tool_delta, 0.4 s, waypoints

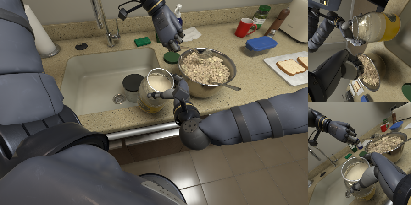R 23 353 321, -68 40 61, 64 -8 77, 92, tips 13 -9 124, 20 96 126, 3 100 125, -13 102 123, -27 92 108. L 80 296 461, 55 75 35, -21 -28 94, 0, tips 14 -39 124, 22 -51 125, 7 -52 125, -10 -43 56, -22 -42 51. Camera 1426, 0 82 57, 100 0 0

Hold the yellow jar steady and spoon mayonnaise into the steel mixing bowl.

R506501496499500499484t503544502i500479500m501484500r500498500l500499501 L496495498519514474500t502463479i497515493m497518489r500501500l500500500
